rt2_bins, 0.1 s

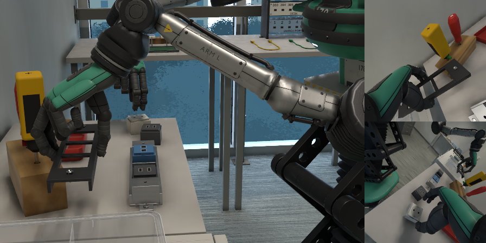R 412 -322 78, 2 0 -100, 4 100 0, 61, tips 15 9 124, 24 85 125, 6 85 125, -10 40 66, -21 39 60. L 607 108 132, -1 0 -100, -97 24 0, 51, tips 16 -14 125, 24 -80 125, 7 -79 125, -10 -43 56, -22 -42 51. Base. Camera 690 822 394, -31 -90 -30, -94 33 -1

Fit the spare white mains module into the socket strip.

0 128 128 128 128 127 129 93 128 128 128 128 128 128 128 128 128 128 128 128 128 128 128 128 128 128 128 128 128 160 128 128 128 128 128 128 128 128 128 128 128 128 128 128 128 128 128 128
